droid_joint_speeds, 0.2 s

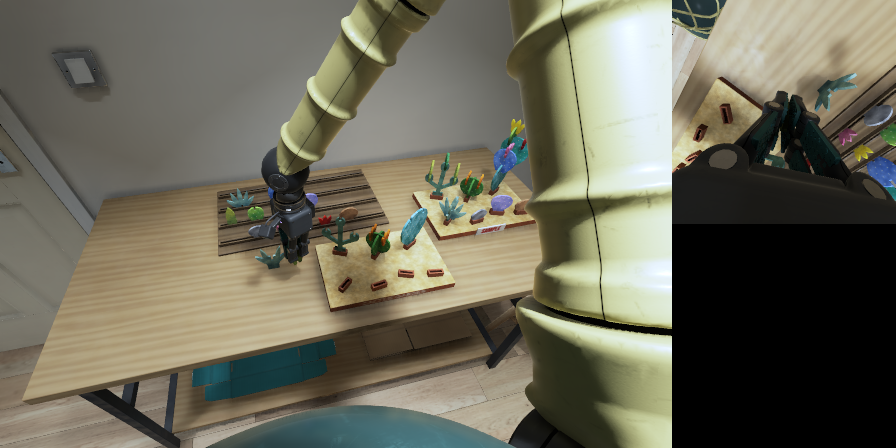R joints 136 12 24 120 -53 -32 -50, 620 -102 117, 0 0 -100, 95 31 1, 4. Torso joints 651. Base. Camera 127 -27 701, 66 -23 -71, -33 -94 0

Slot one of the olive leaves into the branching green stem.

[0.01, 0.28, 0.10, -0.01, -0.18, -0.25, -0.64, 1.00, 0.002, 0.000, 0.000, 0.00]
